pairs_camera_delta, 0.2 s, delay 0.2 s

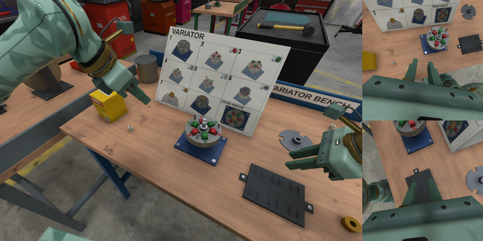R 294 103 411, -40 38 83, 63 -55 55, 29. L -102 -65 413, 40 38 83, 60 58 -55, 27. Base. Camera 519, 0 -70 -72

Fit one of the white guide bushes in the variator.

R: position x=+95 y=+63 z=-36 rotation rx=-0.8 ry=+4.1 rz=+3.1 | L: position x=+0 y=+0 z=+0 rotation rx=+0.0 ry=-0.1 rz=+0.0 | base forward=+0 left=+0 turn_left=+0.0
